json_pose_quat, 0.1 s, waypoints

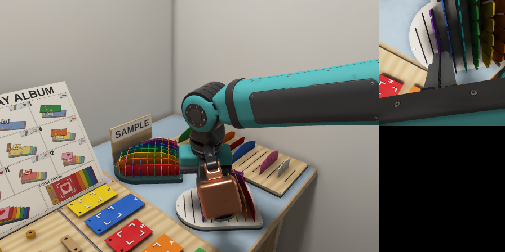R 420 389 57, 11 0 -99, 4 -100 1, 1. Base. Camera -108 450 482, 90 -4 -44, -3 -100 3
{"arm": {"position": [0.420, 0.389, 0.057], "rotation": [0.002, 0.998, 0.021, 0.054], "gripper": 0.001}, "base": [0.000, 0.000, 0.000]}

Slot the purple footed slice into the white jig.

{"arm": {"position": [0.420, 0.389, 0.054], "rotation": [-0.001, 0.998, 0.021, 0.051], "gripper": 0.000}}
